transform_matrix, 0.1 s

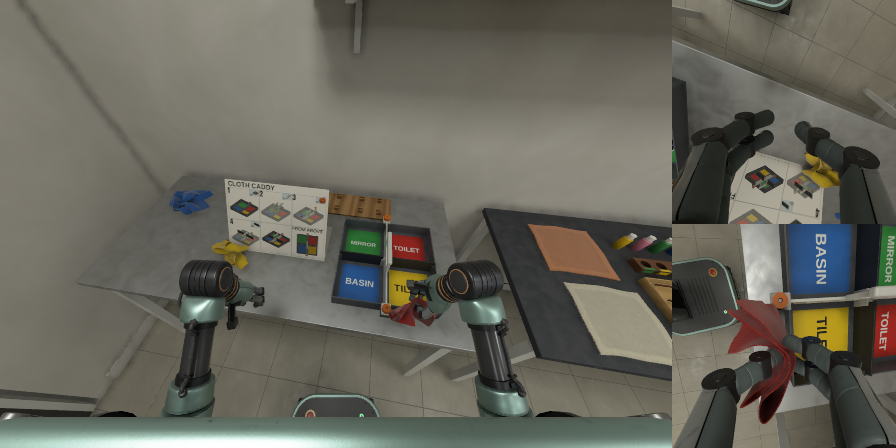R 381 -228 992, 20 16 -97, 97 -17 17, 0, tips 0 -9 145, 12 7 146, -12 9 145. L 385 245 987, 20 0 -98, -17 99 -3, 20, tips 0 19 146, 12 -18 146, -12 -18 146. Base. Head 0 49. Camera 130 -4 1610, 66 0 -75, 0 -100 0
right matrix: 0.135 0.970 0.201 0.381 0.973 -0.168 0.161 -0.228 0.190 0.174 -0.966 0.992; gripper: 0.000; thumb: 0.000 -0.009 0.145; index: 0.012 0.007 0.146; middle: -0.012 0.009 0.145
left matrix: -0.964 -0.169 0.204 0.385 -0.172 0.985 0.001 0.245 -0.201 -0.034 -0.979 0.987; gripper: 0.020; thumb: 0.000 0.019 0.146; index: 0.012 -0.018 0.146; middle: -0.012 -0.018 0.146
base: 0.000 0.000 0.000
head: 0.000 0.849

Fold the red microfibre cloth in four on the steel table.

right matrix: 0.135 0.970 0.201 0.381 0.973 -0.168 0.158 -0.227 0.187 0.174 -0.967 0.993; thumb: 0.000 -0.005 0.143; index: 0.012 0.003 0.145; middle: -0.012 0.007 0.145
left matrix: -0.964 -0.169 0.204 0.385 -0.173 0.985 -0.001 0.246 -0.200 -0.037 -0.979 0.987; thumb: 0.000 0.019 0.145
base: 0.000 -0.018 0.003
